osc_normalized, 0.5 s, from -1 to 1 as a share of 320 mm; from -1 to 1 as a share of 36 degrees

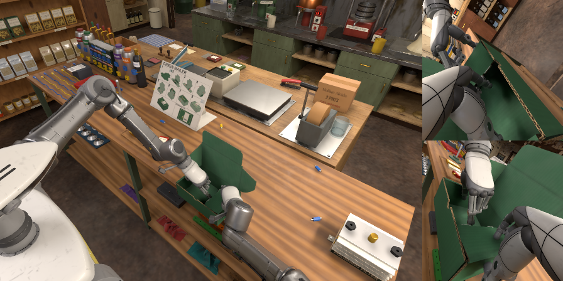R 608 -77 69, 19 20 -96, 67 68 28, 30, tips 14 18 122, 17 81 124, 6 47 80, -11 43 71. L 619 67 46, 32 5 -95, 1 100 6, 73, tips 9 8 133, 23 -115 134, 7 -47 80, -11 -44 72. Base. Camera 101 -423 935, 58 48 -65, 64 -77 0

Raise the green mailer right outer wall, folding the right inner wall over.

[-0.003, -0.001, 0.002, 0.000, 0.000, 0.000, 0.41, 0.000, 0.000, 0.000, -0.003, 0.003, -0.001, 0.000, 0.000, 0.000, 0.000, 0.000, 0.000, -0.065, -0.086, 0.075, -0.043, 0.123, -0.037, -0.38, -0.002, 0.003, -0.001, -0.019, 0.014, 0.005, 0.000, 0.000, 0.000, 0.000, 0.000, 0.000, 0.000, 0.000, 0.000]
